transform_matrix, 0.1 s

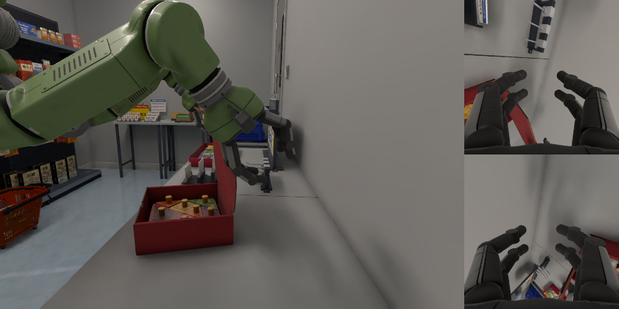R 730 -136 973, 63 22 -74, -75 -5 -66, 48, tips 18 -32 147, 18 32 147, -18 32 147, -18 -32 147. L 677 262 998, 70 -12 -70, 71 6 70, 48, tips 18 32 147, 18 -32 147, -18 -32 147, -18 32 147. Base. Camera 609 -551 1083, 12 97 -23, 99 -13 1
right matrix: 0.183 -0.752 0.633 0.730 -0.974 -0.054 0.218 -0.136 -0.129 -0.656 -0.743 0.973; gripper: 0.048; thumb: 0.018 -0.032 0.147; index: 0.018 0.032 0.147; middle: -0.018 0.032 0.147; ring: -0.018 -0.032 0.147
left matrix: 0.040 0.709 0.704 0.677 0.991 0.062 -0.119 0.262 -0.128 0.703 -0.700 0.998; gripper: 0.048; thumb: 0.018 0.032 0.147; index: 0.018 -0.032 0.147; middle: -0.018 -0.032 0.147; ring: -0.018 0.032 0.147
base: 0.000 0.000 0.000

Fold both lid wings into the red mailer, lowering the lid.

right matrix: 0.184 -0.752 0.633 0.730 -0.974 -0.054 0.218 -0.137 -0.130 -0.657 -0.743 0.973
left matrix: 0.040 0.710 0.704 0.691 0.991 0.062 -0.119 0.251 -0.128 0.702 -0.701 0.978
